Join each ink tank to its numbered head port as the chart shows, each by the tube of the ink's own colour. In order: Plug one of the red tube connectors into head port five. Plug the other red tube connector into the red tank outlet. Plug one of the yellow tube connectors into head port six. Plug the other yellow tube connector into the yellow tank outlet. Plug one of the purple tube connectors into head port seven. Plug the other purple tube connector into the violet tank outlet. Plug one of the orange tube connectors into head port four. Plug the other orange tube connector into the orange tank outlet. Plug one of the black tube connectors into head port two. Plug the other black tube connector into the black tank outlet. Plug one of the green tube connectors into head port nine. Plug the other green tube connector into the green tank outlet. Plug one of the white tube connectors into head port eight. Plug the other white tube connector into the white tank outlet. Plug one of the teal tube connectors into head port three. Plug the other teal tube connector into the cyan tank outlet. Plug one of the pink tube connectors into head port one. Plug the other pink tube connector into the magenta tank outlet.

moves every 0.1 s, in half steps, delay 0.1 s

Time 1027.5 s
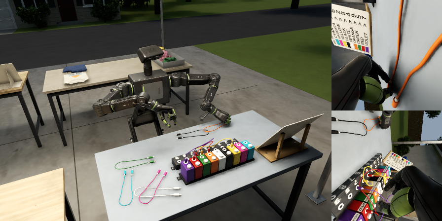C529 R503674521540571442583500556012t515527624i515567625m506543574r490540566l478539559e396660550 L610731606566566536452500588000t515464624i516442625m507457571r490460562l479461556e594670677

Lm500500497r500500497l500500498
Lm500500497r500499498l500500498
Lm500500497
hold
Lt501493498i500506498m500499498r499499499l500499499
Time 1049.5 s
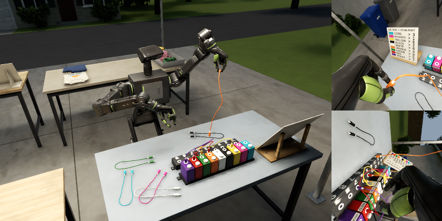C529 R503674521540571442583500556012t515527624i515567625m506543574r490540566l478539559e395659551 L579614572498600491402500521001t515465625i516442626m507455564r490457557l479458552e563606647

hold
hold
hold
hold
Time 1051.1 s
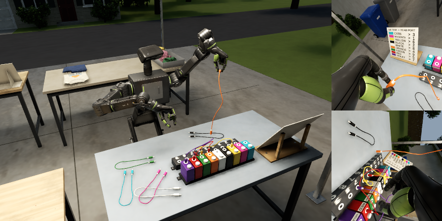C529 R503674521540571442583500556012t515527624i515567625m506543574r490540566l478539559e395659551 L579614572498600491402500521001t515465625i516442626m507455564r490457557l479458552e563606647

hold
hold
hold
hold
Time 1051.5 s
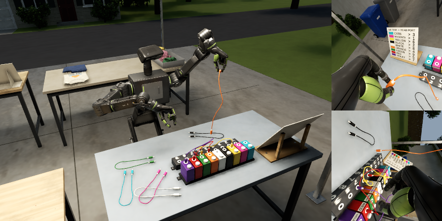C529 R503674521540571442583500556012t515527624i515567625m506543574r490540566l478539559e395659551 L579614572498600491402500521001t515464624i516441626m507455564r490458558l479459552e563606647

hold
hold
hold
hold
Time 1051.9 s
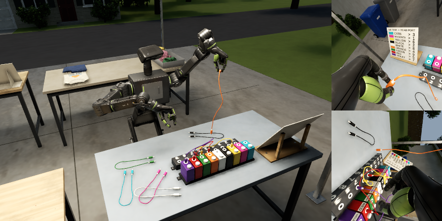C529 R503674521540571442583500556012t515527624i515567625m506543574r490540566l478539559e395659551 L579614572498600491402500521001t515464624i516441626m507455564r490458558l479459552e563606647

hold
hold
hold
hold
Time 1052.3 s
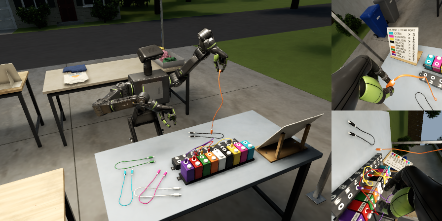C529 R503674521540571442583500556012t515527624i515567625m506543574r490540566l478539559e395659551 L579614572498600491402500521001t515464624i516441626m507455564r490458558l479459552e563606647

hold
hold
hold
hold
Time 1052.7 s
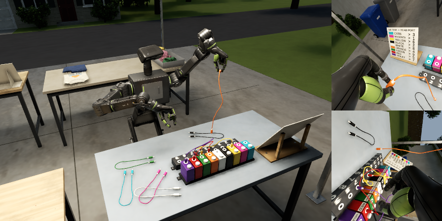C529 R503674521540571442583500556012t515527624i515567625m506543574r490540566l478539559e395659551 L579614572498600491402500521001t515464624i516441626m507455564r490458558l479459552e563606647

hold
hold
hold
hold
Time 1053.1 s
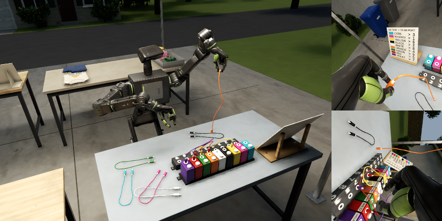C529 R503674521540571442583500556012t515527624i515567625m506543574r490540566l478539559e395659551 L579614572498600491402500521001t515464624i516441626m507455564r490458558l479459552e563606647

hold
hold
Lt502492498
hold
hold
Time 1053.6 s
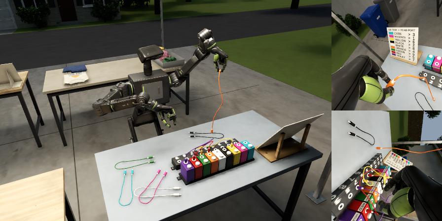C529 R503674521540571442583500556012t515527624i515567625m506543574r490540566l478539559e395659551 L579614572498600491402500521001t515464624i516441626m507455564r490458558l479459552e563606647

R479498501500504500500 L480498497500504500500
R448498498500508500500 L449498489498512501500
R419496496500512500500 L418496482496518501500
R404498496500516500500 L402496477496522501500e481490490
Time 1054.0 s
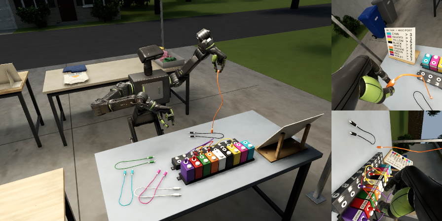C529 R498674521538571441584500554012t515527624i515567625m506543574r490540566l478539559e391659552 L575614571498600491403500525001t516464624i516441626m507455564r490458558l479459552e563605647

R397498494500518500500 L396496475496524501500e476488488
R397498494500518500500 L399496476494524502500t500491497i501509497e475490484
R400498495500516500500 L401498475494524502500t500492497i501508498r499499499e475492479
R402498494501516502500 L403498475494524502500e472492476
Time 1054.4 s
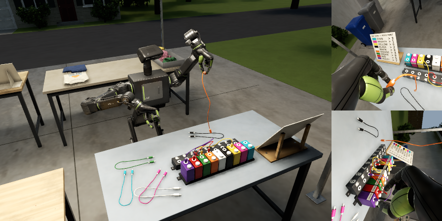C529 R476674519531570436590500543012t515527624i515567625m506543574r490540566l478539559e373660560 L553614565495599488409500541001t516464624i516441626m507455564r490458558l479459552e558603644

R402498494501518502500 L403498475495524504500e469492475
R402498494500518500500 L404500477497524503500e467494474
R400496495500518500500 L402498477495524504500e464494473
R400496495501516502500 L401498475495524504500e463494471
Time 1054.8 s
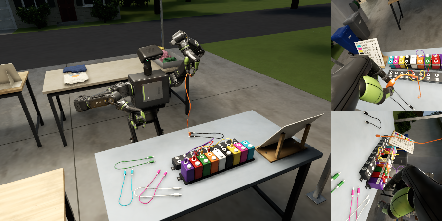C529 R453674517522570432595500531012t515527624i515567625m506543574r490540566l478539559e357661572 L531614559491599487418500557001t515464624i516441626m507455564r490457557l478459552e551601639

R400498495501516502500 L404498477495524504500e461496470
R402498496500518500500 L405498476495524504500e458498469
R402498496500518500500 L405498476497524503500i502509497e454500468
R402496494501518502500 L404498477497524503500t501493498e449500468
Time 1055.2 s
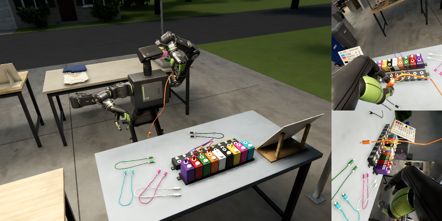C529 R430674516513571430598499518012t515527624i515567625m506543574r490540566l478539559e346662586 L509614553486598486430500571001t515464624i516441626m507455564r490457557l478459552e542600632

R408498494501516502500 L403498475496524506500e447504469
R419496496500514500500 L403498475496524506500e443506468
R446496499500510500500 L411498478498524505500t501492497e444508470
R478498500 L422498480497520503500t501492498i501508498m500500499e445510474
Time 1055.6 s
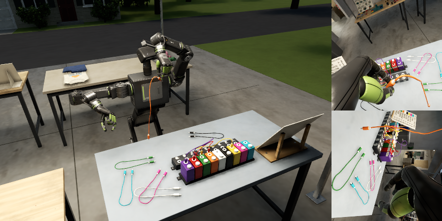C529 R408674515504571429600499505012t515527624i515567625m506543574r490540566l478539559e339663600 L484614546480597487446500584001t515464624i516442626m507455565r490457557l478459552e527601624

L450498487497512503500i501508497e461508483
L481498494
L501498502m499500500
hold
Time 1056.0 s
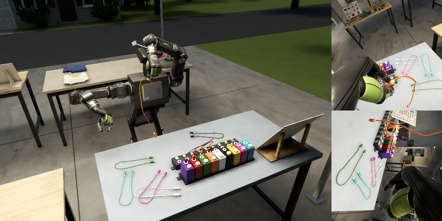C529 R407674514503571429600499504012t515527624i515567625m506543574r490540566l478539559e339663600 L475614543478597488452500588001t515464624i516442626m507455564r490457557l478459552e522602621

R501496504
hold
hold
R503496503 L503498503
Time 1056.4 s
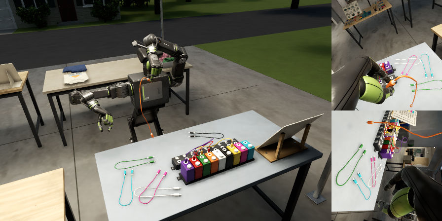C529 R407674514503571429600500504012t515527624i515567625m506543574r490540566l478539559e339663600 L475614543477597488452500588001t515464624i516442626m506455564r490457557l478459552e522602621

L506498504
hold
hold
L501498504500502500500
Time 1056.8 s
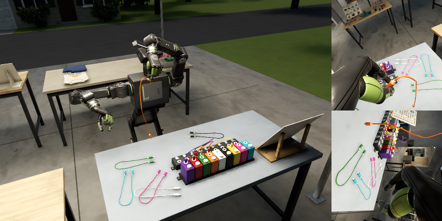C529 R407674515503571429600500504012t515527624i515567625m506543574r490540566l478539559e339663600 L475614543477597488452500588001t515464624i516442626m506455564r490457557l478459552e523602622

Li500507498
hold
hold
hold
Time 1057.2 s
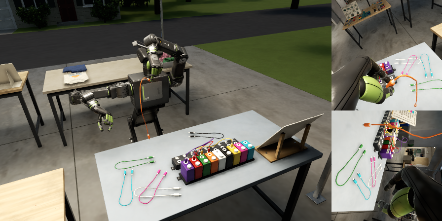C529 R407674515503571429600499504012t515527624i515567625m506543574r490540566l478539559e339663600 L475614543477597488453500588001t515464624i516441626m506455564r490457557l478459552e523602621

hold
hold
hold
hold
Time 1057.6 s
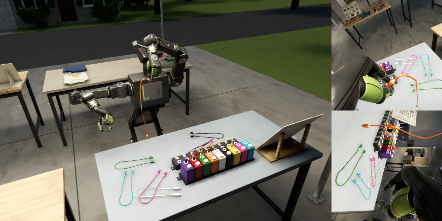C529 R407674515503571429600499504012t515527624i515567625m506543574r490540566l478539559e339663600 L475614543477597488453500588001t515464624i516441626m506455564r490457557l478459552e523602621

hold
hold
hold
hold
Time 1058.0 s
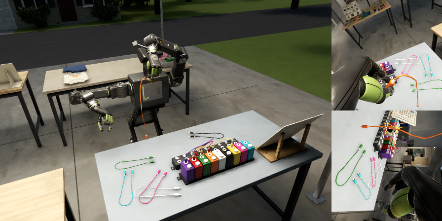C529 R407674515503571429600499504012t515527624i515567625m506543574r490540566l478539559e339663600 L475614543477597488453500588001t515464624i516441626m506455564r490457557l478459552e523602621

hold
hold
hold
L503524503
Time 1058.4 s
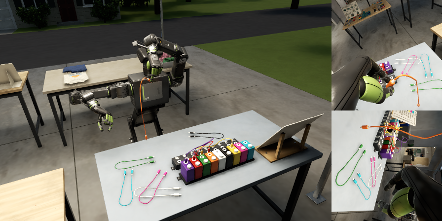C529 R407674515503571429600499504012t515527624i515567625m506543574r490540566l478539559e339663600 L475614543477597488453500588001t515464624i516441626m506455564r490457557l478459552e523602621

L505554502
L508578503
L508592505e545514496
L513600506498498501500e544516496
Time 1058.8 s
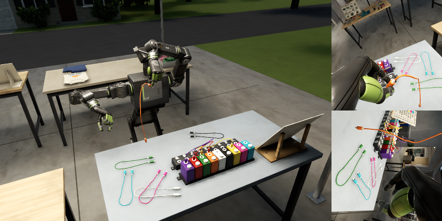C529 R407674515503571429600499504012t515527624i515567625m506543574r490540566l478539559e339663600 L476625544477597488453500588001t515464624i516441626m506455564r490457557l478459552e530604620

R507498502 L517600506i501509497e543520495
R532498499500496500500 L531596510499498503500i501508498e550522496
R561500496500490500500 L545592513498496505500e559524503
R583502494500488500500 L561582515497494508500t501492497i501509497e564526512
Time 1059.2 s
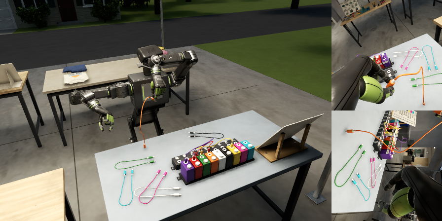C529 R410674514504571429600499506012t515527624i515567625m506543574r490540566l478539559e340663598 L479647545477596487452501588001t515464624i516441626m506455564r490457557l478459552e541608620

R595502492498486501500 L573574517497492508500t501493498i501508498
R599500490498484501500 L581568521495492508500
R597500491500484500500 L581564523495490508500
R596502494500484500500 L581562523495490508500
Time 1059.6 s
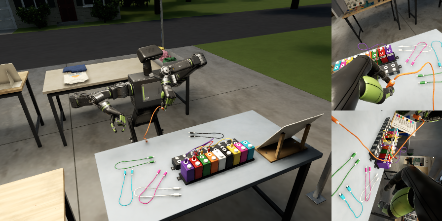C529 R430675512511571430599500516012t515527624i515567625m506543574r490540566l478539559e347663584 L494664548472594482448500585001t515464624i516441626m506455564r490457557l478459552e557615625

R598502493500484500500e553494437 L583560522495490508500e569540540
R598500493499486498500 L586560519493490511500e566544545
R598500493499486498500 L589560514492488512500e564552546
R597502491498484501500 L590556507488484513500e560560546
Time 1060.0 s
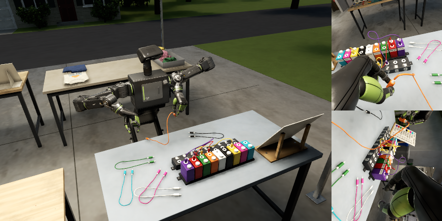C529 R451676509520571432596500527012t515527624i515567625m506543574r490540566l478539559e359661570 L512678552466591476441500581001t515464624i516441626m506455564r490457557l478459552e573624633

R597502491498484501500 L593552497487482516500e554562546
R595500492499484498500 L592546489484480519500e547564546
R597500491499484498500 L592542482480476520500e539564541
R595502492500486500500 L588536479479476519500
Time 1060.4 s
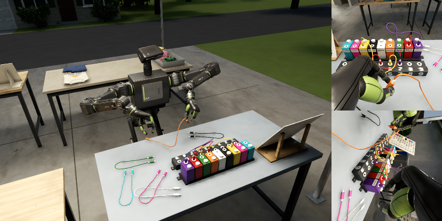C529 R473676507528571435592500539012t515527624i515567625m506543574r490540566l478539559e375661558 L532690551460583462431500573001t515464624i516441626m506455564r490457557l478459552e585638644

R595502492498486501500 L585532476477476517500
R595502492497484499500 L583532477477476517500t500492497i501509497
R593500493499484498500 L580532479479476517500t501490497i502510497
R585500493499486498500e585496483 L568528481479480512500t501488496i502512496m500500499l500500499
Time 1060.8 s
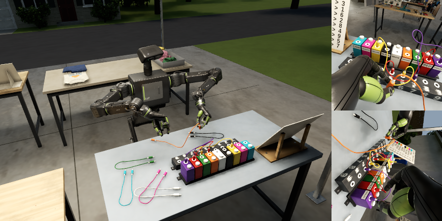C529 R495677504535571438587500549012t515527624i515567625m506543574r490540566l478539559e394662551 L550697544457569442419500559001t515464624i516441626m506455564r490457557l478459552e591651651

R568500494499490498500 L552520485482484509500t501490497i502510497r500500499
R537498497499494498500 L527510492t501489496i502512496
L506504500496496501500t501490497i502510497
Lt501493498i501508498
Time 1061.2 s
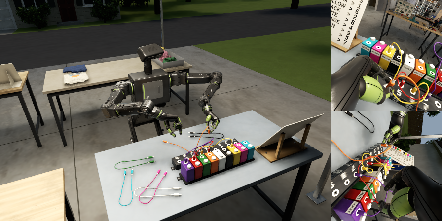C529 R510678503540571442583500556012t515527624i515567625m506543574r490540566l478539559e408661548 L562702540460559430413500550000t515464624i516442626m506455563r490457556l478459551e592658653

R494496502 Lm500500501
Lr500500501l500500501
Li501508497
R498500501 L497498499
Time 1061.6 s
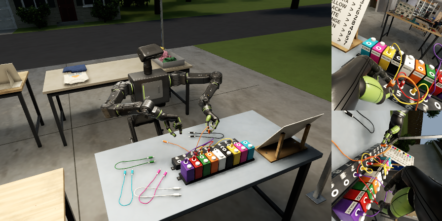C529 R510677503540571442583499556012t515527624i515567625m506543574r490540566l478539559e408661548 L562702540460558429413500549001t515464624i516441626m506455564r490457556l478459551e592658654

hold
R496498500
hold
L498498501
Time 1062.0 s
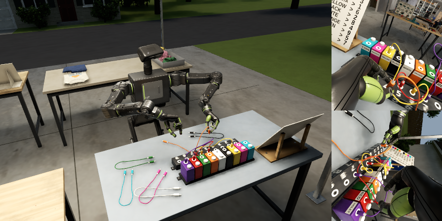C529 R510678503540571442583499556012t515527624i515567625m506543574r490540566l478539559e408661548 L562702540460558429413500549001t515464624i516442626m506455564r490457557l478458552e592658653

hold
R500496496498498501500 L498498501500496500500
R503494484498492501500 L496496501500488500500
R507492474500486500500 L493498503500480500500
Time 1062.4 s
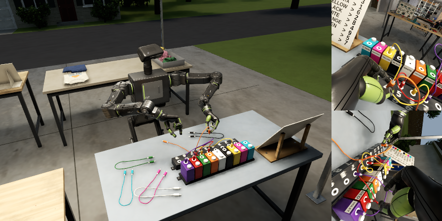C529 R510677501541570442582500557012t515527624i515567625m506543574r490540566l478539559e409661548 L562702540462558428412500547001t515464624i516442626m506455564r490457557l478458552e592658653

R510492464502482499500 L491498504500474500500
R509490462500482500500 L493498503500470500500
R508490469500484500500 L492498501500468500500t502492497l501500500e490518461
R506492483500490500500 L493496503500472500500e488528462
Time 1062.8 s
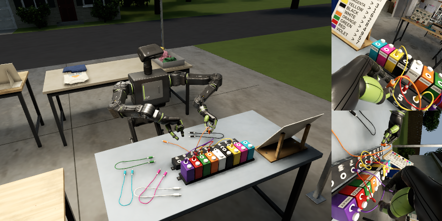C529 R513676494548571448574500568012t515527624i515567625m506543574r490540566l478539559e419661548 L562702540477558422404500528001t515464624i516442626m506455564r490457557l478458552e591659647

L493498505500476500500t502490497i501510497r500500499e490530467
L494494502498484501500t501492498i501508497m500500499l500500499e491518476
L496500501500494500500
Lm501500500
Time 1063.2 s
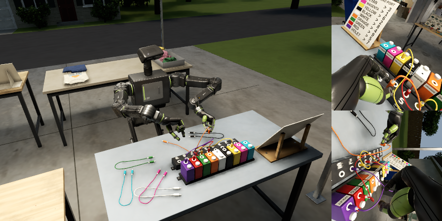C529 R514675492549571450572500570012t515527624i515567625m506543574r490540566l478539559e425660549 L561702540489558420401500513001t515464624i516442626m506455563r490457556l478458551e589665640

Li501507498m500500501r500500501l501500501
L498498501
hold
R496498501
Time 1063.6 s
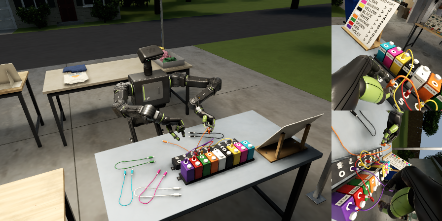C529 R514675492549571449572500570012t515527624i515567625m506543574r490540566l478539559e425660549 L561702540489558420401500514001t515464624i516441626m506455564r490457557l478458552e589665640

R494498502 L496498501
hold
hold
hold
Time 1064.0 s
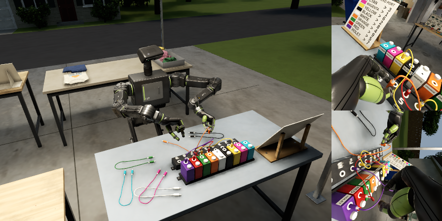C529 R513675492549571449572500570012t515527624i515567625m506543574r490540566l478539559e425660549 L561702540489558420401500514001t515464624i516441626m506455564r490457557l479458552e589665640

Re504498500 L504510483497494499500e492522484
L513524465494488500500e484546468
L517536453492486501500i501509497e477560462
L518538451492484501500e473566463
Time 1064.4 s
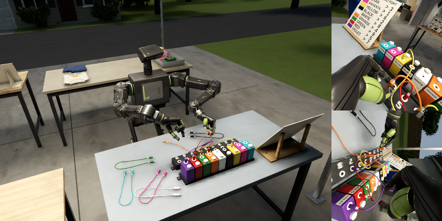C529 R513676492549571449572500570012t515527624i515567625m506543574r490540566l478539559e425660549 L563706535493556417400500508001t515464624i516441626m506455564r490457557l479458552e587669637

L518534452491486499500e469564464
L516532458493488498500t501490497i501510497m500500499r500500499l500500499e470560473
L511526468496492500500t501489496i502512496e473552480
L509518478t501487496i502513496e481538488
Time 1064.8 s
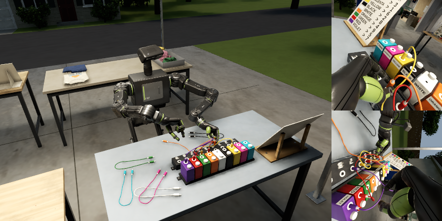C529 R513675492549571449572500570012t515527624i515567625m506543574r490540566l478539559e425660549 L567714524502552415400500498001t515464624i516441626m506455564r490457557l478458552e581683630

L505508490t501489496i502512496m500500499r500499499e490522495
Lt500494498i501509497
Lm500500501
Lr500501501
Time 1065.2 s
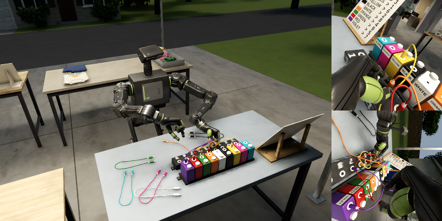C529 R513675492549571449572500570012t515527624i515567625m506543574r490540566l478539559e425660549 L568716522502551414400500498001t515464624i516442626m506455563r490457556l478458551e579688629

Ll500500501
hold
L498498501
L499502498503500501500
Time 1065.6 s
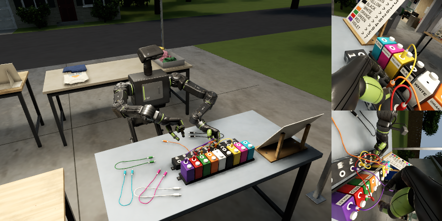C529 R513675492549571449572500570012t515527624i515567625m506543574r490540566l478539559e425660549 L568716522502551414400500498001t515465624i516442626m506455564r490458557l478458552e579688629

L499504498504500500500
L498504501
L499506503e494516500
L499508503e493522503
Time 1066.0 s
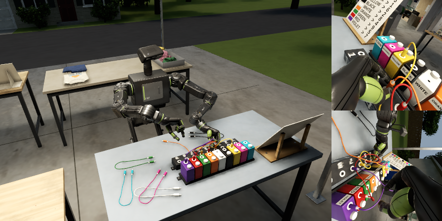C529 R513675492549571449572500570012t515527624i515567625m506543574r490540566l478539559e425660549 L568717522502553415400500498001t515465624i516442626m506455564r490458557l478458552e578688628

L499506503e494516502
hold
Lt501491498i502510497
Lt501489497i502511496m500500499r500499499l501500499
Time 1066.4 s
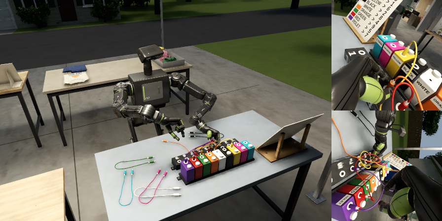C529 R513675492549571449572500570012t515527624i515567625m506543574r490540566l478539559e425660549 L568718522502553415400500498001t515465624i516442626m506455564r490458557l478458552e577691629

Lt501488497i502513496
Lt501486496i502514495
L500502500t502478491i504522490
L502504499t503469485i506531484
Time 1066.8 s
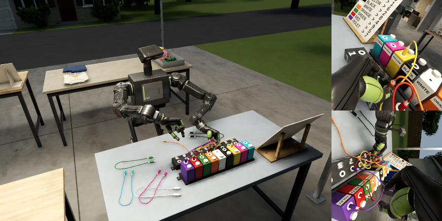C529 R513675492549571449572500570012t515527624i515567625m506543574r490540566l478539559e425660549 L568718522502553415400500498000t515464624i516443626m506455563r490457556l479459551e577691629

L502506499t504468485
L500508500i506531484
L501508502
L498508501t502477489i504522488
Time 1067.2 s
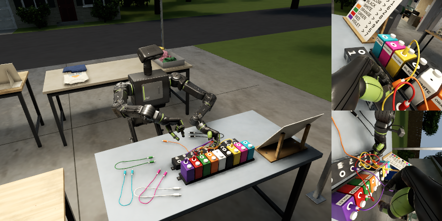C529 R513675492549571449572500570012t515527624i515567625m506543574r490540566l478539559e425660549 L569720522502553415400500498000t516458623i517449624m506455563r490457556l479459551e577692629

Lt503476488i505523487
Lt499500502i499499502m500501511r500503510l500502509
L499496503t500500502
Lt500498501i500501500
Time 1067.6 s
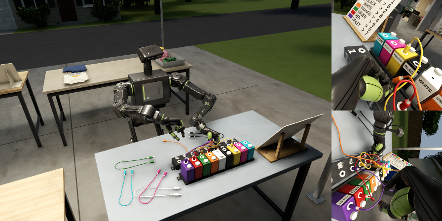C529 R513675492549571449572500570012t515527624i515567625m506543574r490540566l478539559e425660549 L569720521502553415400500498000t515459624i516448626m506457569r490459562l479460556e577692629

Lt501487496i502514495m500500501r500500501l500500501
Lt503475489i505525488m500500497r500500497l501500497
Lt502482493i503518493
Lt502492497i502508497m500500497r500500497l501499497
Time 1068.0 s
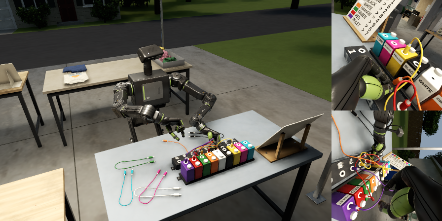C529 R513675492549571449572500570012t515527624i515567625m506543574r490540566l478539559e425660549 L569720521502553415400500498000t514458624i517449625m506456572r490460564l479461558e577692629

Lt501497499i500503499m500500497r500500497l501500498
Lt501497499m500500497r500500497l500500498
Lt500497498i500503499l500500498
Lt500501499i500499500m500500501r500499500l500499500
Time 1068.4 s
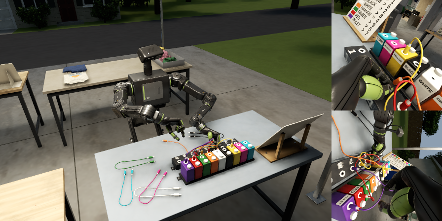C529 R513675492549571449572500570012t515527624i515567625m506543574r490540566l478539559e425660549 L569720521502553415400500498000t514459624i517448626m506456568r490460560l479460555e577692629

Lt500509500i499490501m500500504r500500502l500500502
Lt500514500i498484501m500500506r499499505l501502503
Li498487500m500500505l500502503
Li499493499m500500502r500499503l500501502
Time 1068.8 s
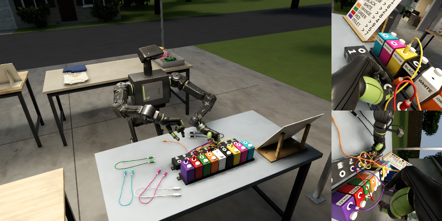C529 R513675492549571449572500570012t515527624i515567625m506543574r490540566l478539559e425660549 L569720521502553415400500498008t514469624i516437627m506456573r490460564l479461557e577692629

Lm500500501r500500502
Lt501501500r500501502l500499501
hold
Lt501499501i500501500
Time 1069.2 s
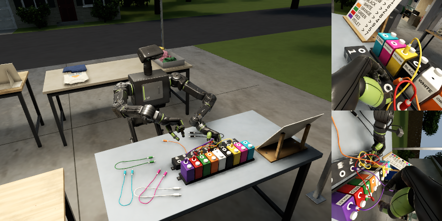C529 R513675492549571449572500570012t515527624i515567625m506543574r490540566l478539559e425660549 L569720521502553415400500498014t515473624i515433626m506456574r490460566l478461559e577692629

Lt500499500
hold
L500496504
L499486515500506500500r500499500
